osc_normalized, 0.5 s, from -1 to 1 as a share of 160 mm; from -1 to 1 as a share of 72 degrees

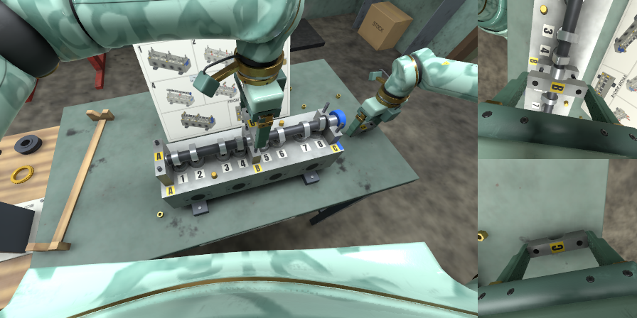R 517 -433 20, -1 0 -100, 31 -95 0, 89. L 401 -48 209, 0 0 -100, 98 21 0, 89. Base. Head -3 61. Camera 146 -4 520, 48 -3 -87, -6 -100 0

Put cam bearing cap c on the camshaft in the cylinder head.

[-0.008, 0.032, 0.201, 0.000, 0.000, -0.034, -0.44, 0.000, 0.000, 0.000, 0.000, 0.000, 0.000, -0.44, 0.000, 0.000, 0.000, 0.000, 0.000]
